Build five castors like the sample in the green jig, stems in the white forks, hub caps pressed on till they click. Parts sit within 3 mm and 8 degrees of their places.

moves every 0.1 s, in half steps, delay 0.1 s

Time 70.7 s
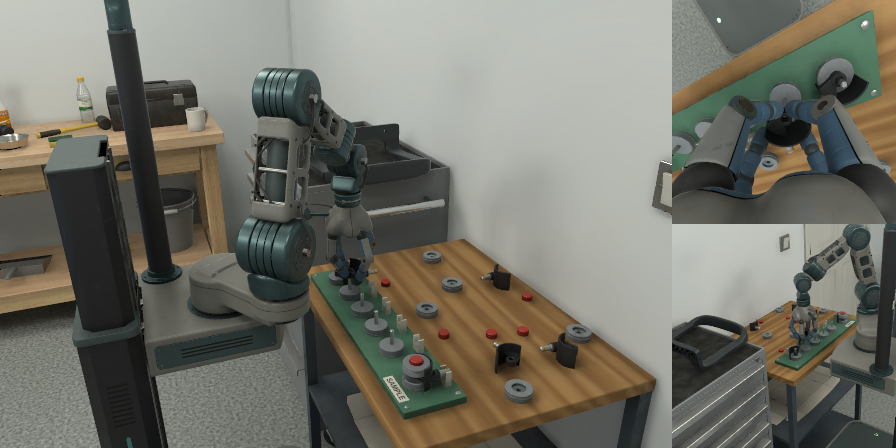C523 R502656554500600498579501561032t500486658i516500659m500537658r464500658e476546504

hold
hold
R500502500502500500500
R500506500504500501500
R500510500
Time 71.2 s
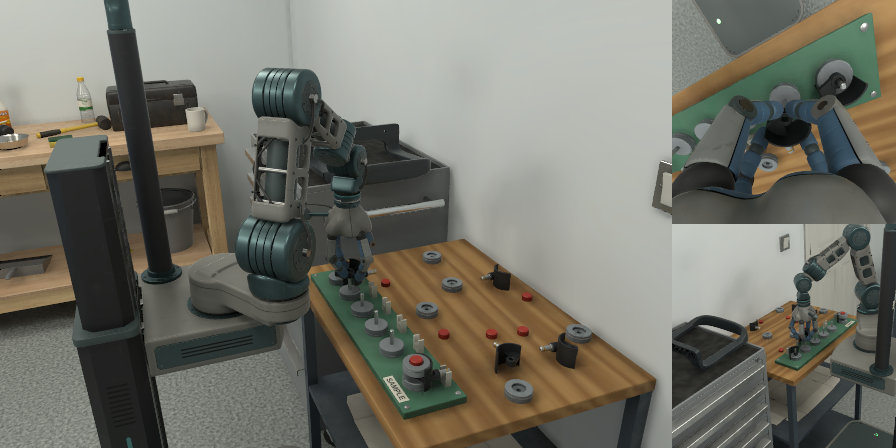C523 R502656554500600498579501561032t500486658i516500659m500537658r464500658e476546504

R500510500
R498512500
R500512500
R500510500
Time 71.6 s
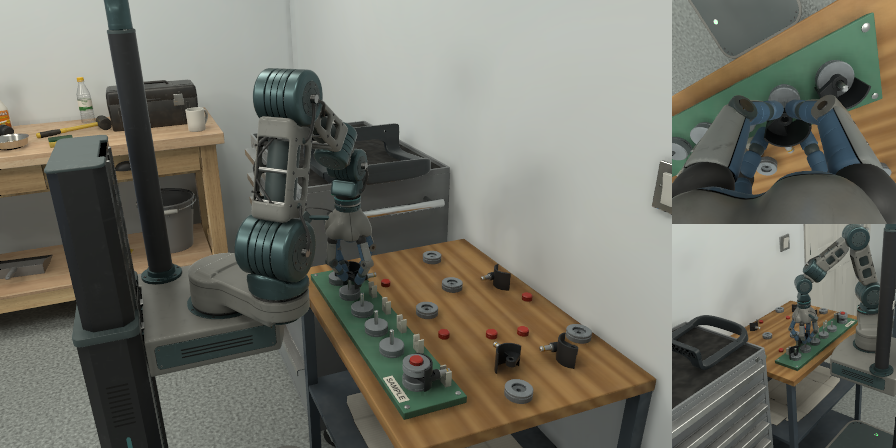C523 R501658554499600500579501561032t500486658i516500659m500537658r464500658e477547505

R500510500
R500512500e497508504
R500512500
R498510498
